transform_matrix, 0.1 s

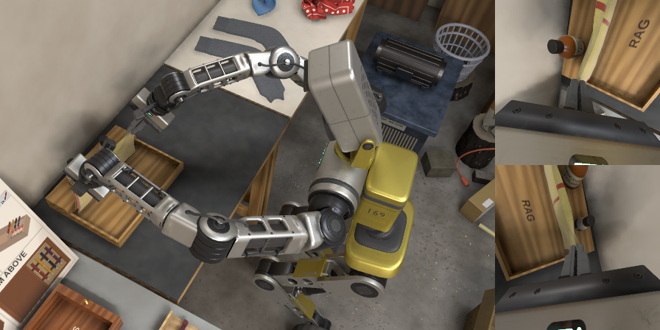R 621 113 953, 55 22 -81, 84 -12 53, 2. L 652 334 951, 52 -7 -85, -84 12 -53, 3. Base. Camera 71 848 2052, 16 -56 -82, -93 -37 6
right matrix: -0.023 0.837 0.546 0.621 0.969 -0.117 0.220 0.113 0.248 0.534 -0.808 0.953; gripper: 0.002
left matrix: -0.141 -0.842 0.521 0.652 -0.990 0.120 -0.074 0.334 0.000 -0.526 -0.851 0.951; gripper: 0.003
base: 0.000 0.000 0.000

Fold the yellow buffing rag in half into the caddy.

right matrix: -0.007 0.869 0.495 0.602 0.967 -0.120 0.226 0.116 0.255 0.480 -0.839 0.939
left matrix: -0.141 -0.867 0.477 0.631 -0.990 0.124 -0.067 0.337 -0.001 -0.482 -0.876 0.937; gripper: 0.005
